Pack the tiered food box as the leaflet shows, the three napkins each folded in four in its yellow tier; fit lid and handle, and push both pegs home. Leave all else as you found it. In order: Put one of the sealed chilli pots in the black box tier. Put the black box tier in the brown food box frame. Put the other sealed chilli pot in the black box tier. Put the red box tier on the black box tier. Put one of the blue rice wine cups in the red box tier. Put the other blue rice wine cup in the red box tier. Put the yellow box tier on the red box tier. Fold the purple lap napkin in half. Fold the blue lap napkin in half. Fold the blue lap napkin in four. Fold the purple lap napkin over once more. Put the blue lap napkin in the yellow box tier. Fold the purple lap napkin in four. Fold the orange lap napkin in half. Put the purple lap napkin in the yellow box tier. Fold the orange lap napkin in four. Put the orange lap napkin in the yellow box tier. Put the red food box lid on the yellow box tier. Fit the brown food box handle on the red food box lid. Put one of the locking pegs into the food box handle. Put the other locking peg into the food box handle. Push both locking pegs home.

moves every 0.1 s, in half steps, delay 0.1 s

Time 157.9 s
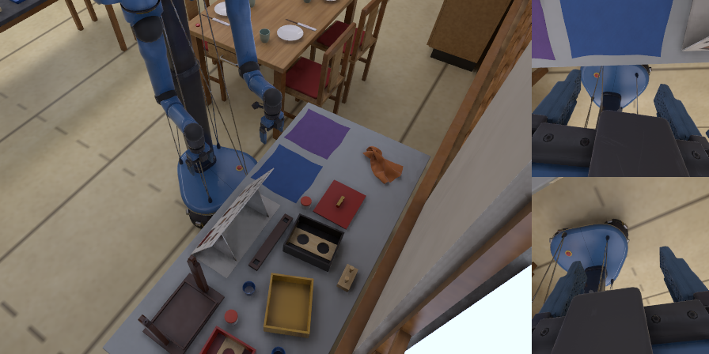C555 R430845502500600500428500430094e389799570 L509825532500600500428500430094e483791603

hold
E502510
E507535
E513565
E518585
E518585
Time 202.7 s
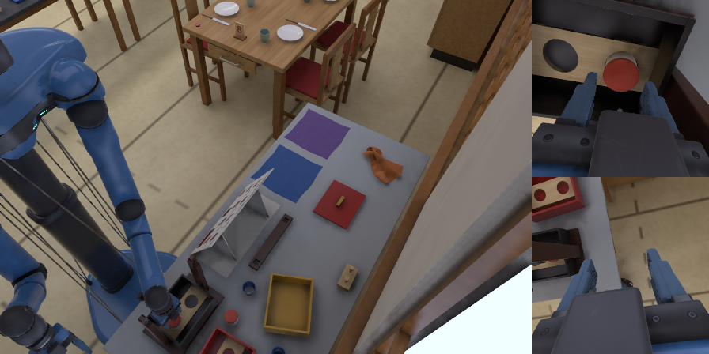C555 R371795292538588473444500417065e312796356 L416856342500600500445500416057e384787416

L464468562
L458474571500500500503
L457478576
L460480577
L469480580
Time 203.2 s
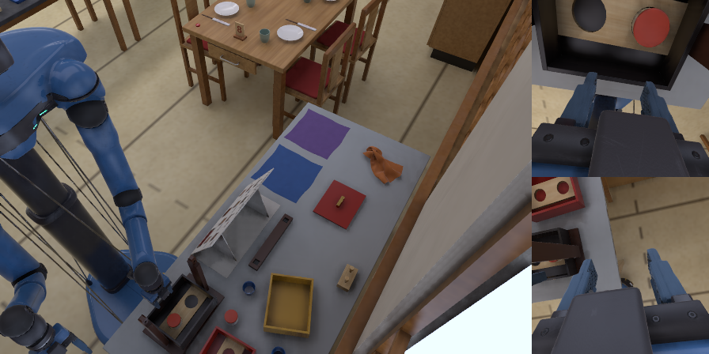C555 R371795293538588473444500417065e312796356 L406848360501600499445500416057e374794436

L481482584
L494486585
L504488586
L508488588
L509488587
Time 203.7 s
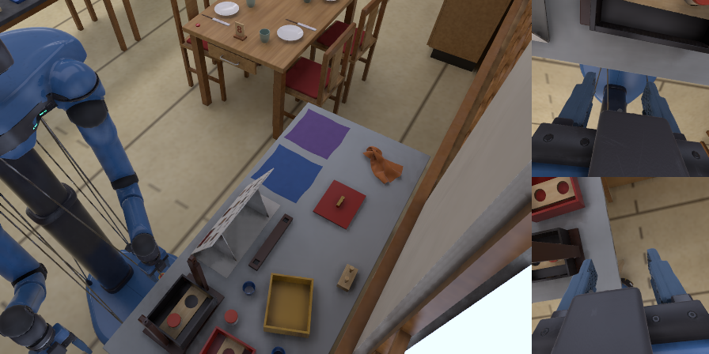C555 R371795293538588473444500417065e312796356 L404843384500600499445500416060e366796456

L509486587
L509486587
L509488587
L511490586
L513490585
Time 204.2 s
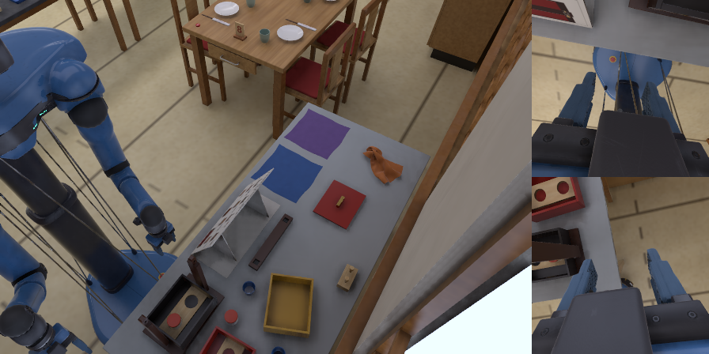C555 R371795293538588473444500417065e312796356 L407840405500600499445500416060e356794467

L517492584
L523494586
L526496583
L528498582503502501500
L528498582
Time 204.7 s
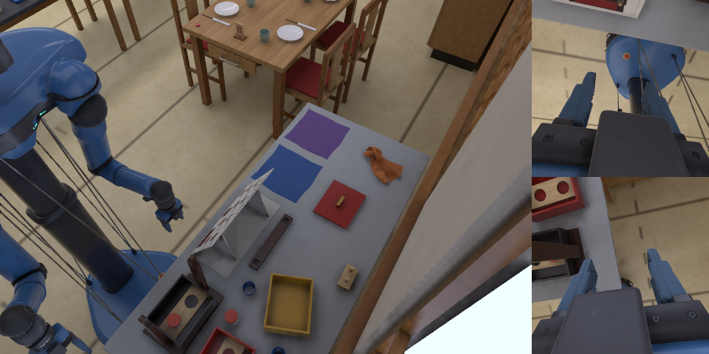C555 R371795293538588473444500417065e312796356 L412838429500600499445499416060e342792466

L522498567
L512500533
L505500508
hold
L502500499500500500500
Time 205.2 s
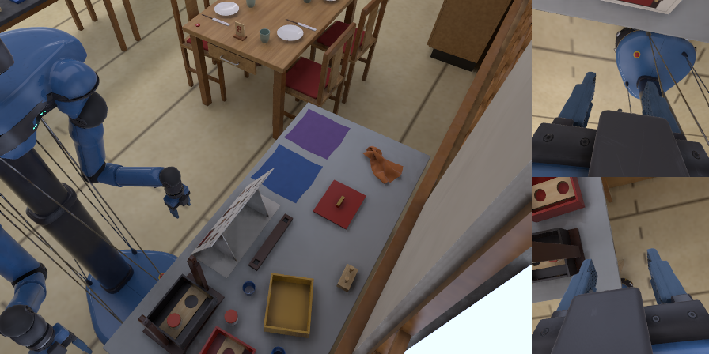C555 R371795293538588473444499417065e312796356 L417837442500600500444500417060e340792459

hold
hold
B504502506
B510504516
B516507527
B522511537
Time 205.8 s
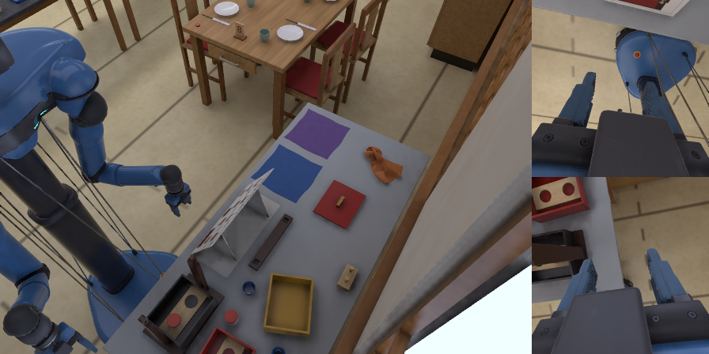C555 R377795294540588475447500415065e316796356 L418837445500600500447500415060e341792459

B528514546
B532516554
B534517559
B536518562
B537519563
